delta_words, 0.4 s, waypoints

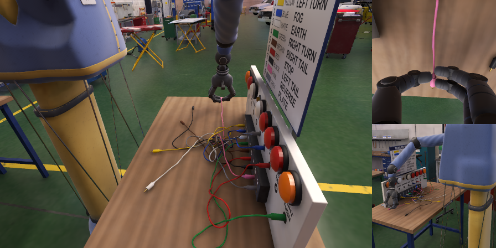R 173 492 1030, 3 98 22, -99 0 14, 4, tips 0 -15 158, 15 10 159, -15 13 161. Base. Camera 538, -3 53 85, 100 6 0

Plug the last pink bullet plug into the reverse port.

R left 4 up 38 near 76 cw 19 close 4t500504498i500499499m500496498
